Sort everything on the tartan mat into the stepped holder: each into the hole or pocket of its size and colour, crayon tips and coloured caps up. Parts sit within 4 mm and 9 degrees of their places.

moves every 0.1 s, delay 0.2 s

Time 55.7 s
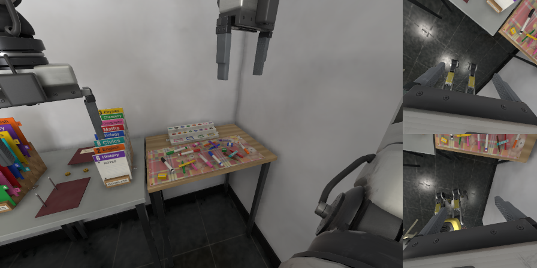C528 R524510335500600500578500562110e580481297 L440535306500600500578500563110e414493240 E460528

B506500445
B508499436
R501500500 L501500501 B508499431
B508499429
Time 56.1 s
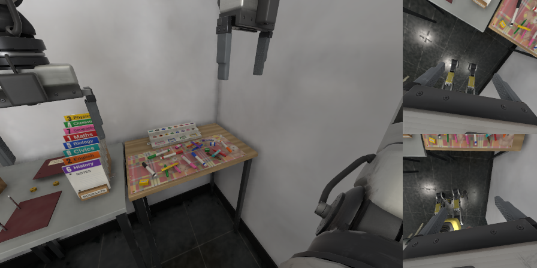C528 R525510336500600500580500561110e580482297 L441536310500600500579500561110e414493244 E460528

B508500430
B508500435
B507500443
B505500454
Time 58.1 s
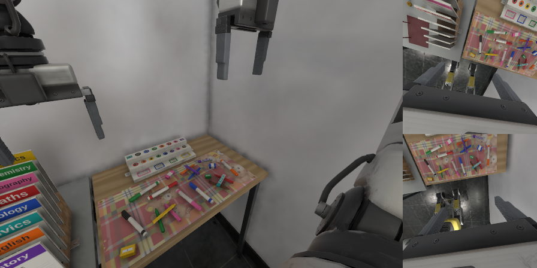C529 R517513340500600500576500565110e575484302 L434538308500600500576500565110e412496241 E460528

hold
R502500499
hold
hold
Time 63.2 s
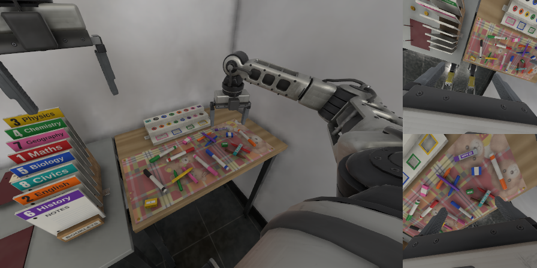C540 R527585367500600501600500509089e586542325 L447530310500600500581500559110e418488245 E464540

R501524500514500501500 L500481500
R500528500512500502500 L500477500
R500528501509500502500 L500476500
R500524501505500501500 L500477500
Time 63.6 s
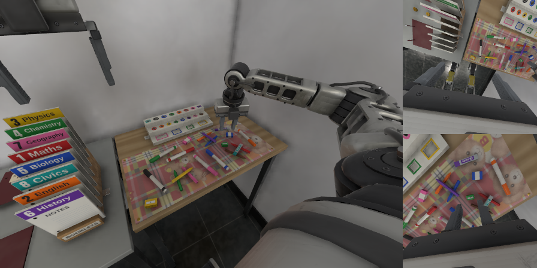C540 R527595367498598521600500509035e592542321 L447522310500600500581500559110e421485245 E464540

R500518500503500500500 L500479500
R500512500 L500484500
R500507500 L500490500
R500503500 L500495500
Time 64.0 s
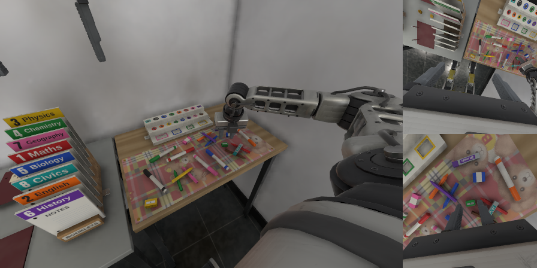C540 R527603367498597526600500509035e593543320 L447514310500600500581500558110e425483246 E464540

hold
hold
hold
R500508500
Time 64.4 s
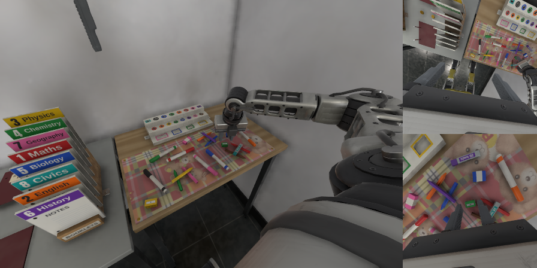C540 R527604367498596526600500509035e593543320 L447512310500600500581500558110e426483246 E464540

R499515500
R499517500499500500500
R499514500
R500508500
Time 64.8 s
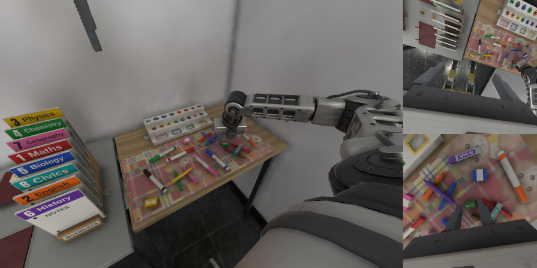C540 R527609367498597526600500509035e592545320 L447512310500600500581500558110e426483246 E464540

hold
hold
hold
R500499500500500500488
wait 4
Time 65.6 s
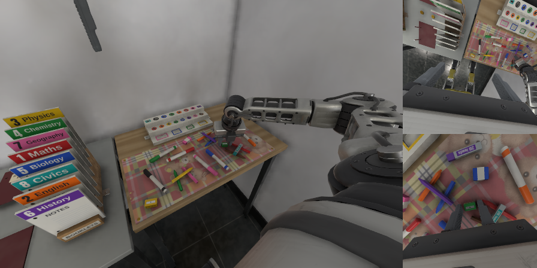C540 R527611367498597525600500509035e592546320 L447512310500600500581500558110e425483246 E464540

hold
R499495501500500500496
R497487503
R489480508500497500500
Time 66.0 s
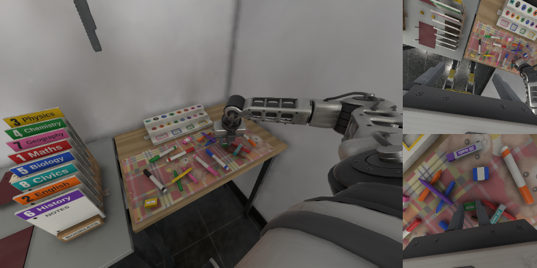C540 R527610367498597525600500509026e592545320 L447512310500600500581500558110e425483246 E464540

R478477516500492500500
R468481524500489500500
R460487530500487500500
R456493533500486500500
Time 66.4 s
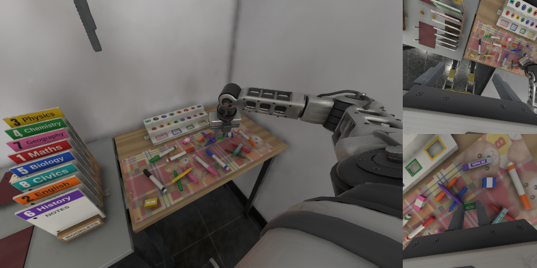C540 R516601375494597525598500522026e584547325 L447512310500600500581500558110e425483246 E464540

R454498534500486500500
R457503532501486500500
R462507529501487500500
R470509523501490500500
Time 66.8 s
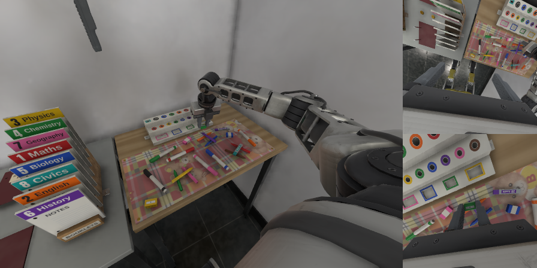C540 R499600388490597522592500540026e563551333 L447512310500600500581500558110e425483246 E464540

R478512517501493500500
R487512511501496500500
R493510506
R498506502
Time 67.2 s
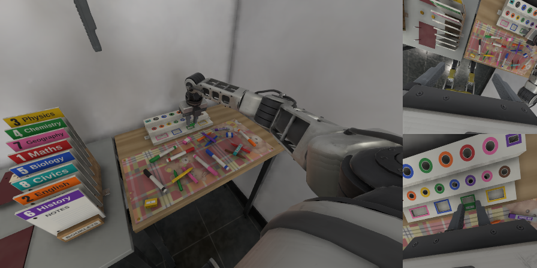C540 R488605396487597522587500550026e549552335 L447512310500600500581500558110e426483246 E464540

R500503500
hold
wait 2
R500501500
R499502500
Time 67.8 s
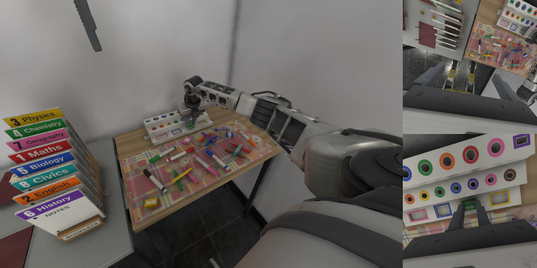C540 R488607396487597522587500550026e548553335 L447512310500600500581500558110e425483246 E464540

R499503500
R500504500
R500505500
R500504500
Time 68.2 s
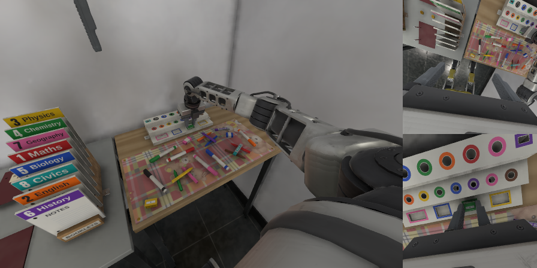C540 R488608396487597522587500550026e547553334 L447512310500600500581500558110e426483246 E464540

hold
hold
hold
R500500500500500500511
hold
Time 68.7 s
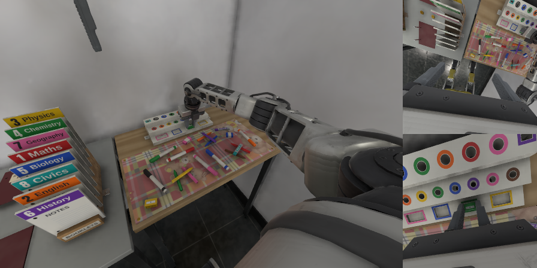C540 R488609396487597522587500550026e547553334 L447512310500600500581500558110e425483246 E464540

hold
hold
R502495499
R505486497
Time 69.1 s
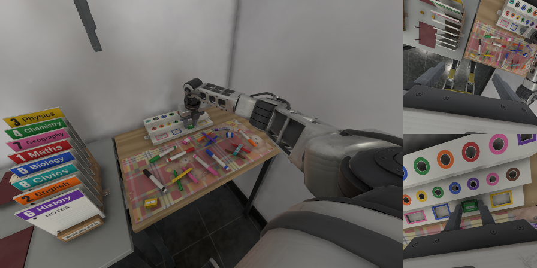C540 R488609396487597522587500550037e547553334 L447512310500600500581500558110e425483246 E464540

R513479494499504500500
R525476490498509500500
R538478488497513500500
R549484486495517500500
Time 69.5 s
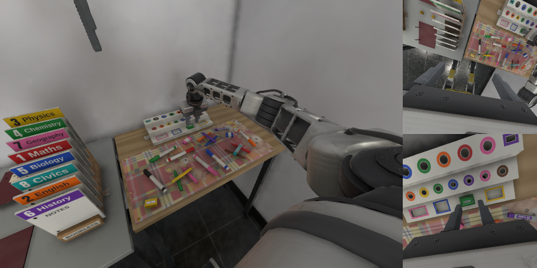C540 R496599393489597521591501542037e555551335 L447512310500600500581500558110e426483246 E464540

R554493486495519499500
R556500487495520499500
R553505488496519499500
R547508489497517498500
